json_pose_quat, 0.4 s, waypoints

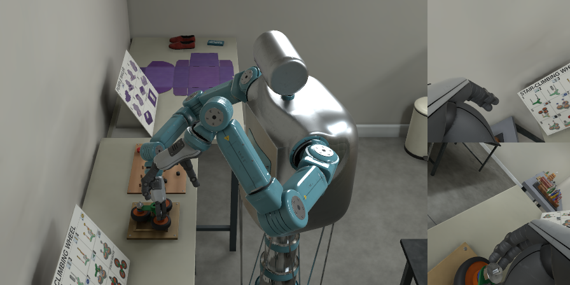R 410 -157 78, 1 -2 -100, 16 99 -2, 29, tips 15 24 125, 24 68 125, 7 68 126. L 464 328 592, 0 0 -100, -100 0 0, 96, tips 15 12 123, 21 -106 124, 4 -106 125. Base. Camera 668 1327 1437, -24 -78 -58, -96 29 0
{"right": {"position": [0.410, -0.157, 0.078], "rotation": [0.006, 0.081, 0.997, -0.008], "gripper": 0.029, "thumb": [0.015, 0.024, 0.125], "index": [0.024, 0.068, 0.125], "middle": [0.007, 0.068, 0.126]}, "left": {"position": [0.464, 0.328, 0.592], "rotation": [0.000, -0.707, 0.707, 0.000], "gripper": 0.096, "thumb": [0.015, 0.012, 0.123], "index": [0.021, -0.106, 0.124], "middle": [0.004, -0.106, 0.125]}, "base": [0.000, 0.000, 0.000]}

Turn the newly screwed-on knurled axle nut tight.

{"right": {"position": [0.411, -0.156, 0.080], "rotation": [0.003, -0.360, 0.933, -0.003], "gripper": 0.028, "thumb": [0.015, 0.025, 0.125]}}
